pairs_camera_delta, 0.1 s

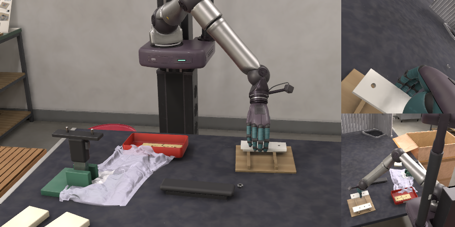R 310 104 1668, 4 93 35, -13 36 -93, 49, tips 15 16 124, 21 79 126, 4 79 125, -12 79 122, -28 75 109. Camera 791, -4 -93 -36

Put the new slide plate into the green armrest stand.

position x=-46 y=-33 z=-20 rotation rx=+0.1 ry=+0.2 rz=+0.1 grip=-15 thumb thumb_x=-1 thumb_y=+9 thumb_z=-2 index index_x=+0 index_y=-6 index_z=-1 middle middle_x=+0 middle_y=-5 middle_z=-1 ring ring_x=+0 ring_y=-2 ring_z=+0 little little_x=+0 little_y=+0 little_z=+0
